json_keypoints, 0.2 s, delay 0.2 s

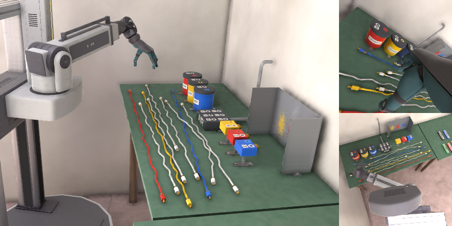R 361 489 984, 0 0 -100, 100 0 0, 91, tips 15 -10 122, 19 103 119, 4 88 123, -13 94 122, -28 97 101. Base. Camera 701 -1433 1518, -10 92 -38, 99 13 5
{"arm": {"points": [360.7, 489.7, 1103.9, 305.6, 489.5, 983.8, 416.4, 489.5, 984.0], "thumb": [14.9, -10.1, 121.9], "index": [19.3, 103.4, 118.9], "middle": [3.8, 88.1, 123.4], "ring": [-12.7, 93.9, 122.2], "little": [-28.3, 96.5, 101.0]}, "base": [0.0, 0.0, 0.000]}

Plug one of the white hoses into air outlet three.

{"arm": {"points": [361.3, 489.6, 1104.1, 318.9, 489.5, 984.1, 403.8, 489.5, 984.2], "thumb": [14.8, -9.7, 122.0], "index": [15.8, 103.4, 119.0], "middle": [6.3, 36.3, 88.4], "ring": [-8.5, 31.6, 79.3], "little": [-18.0, 32.5, 72.1]}}
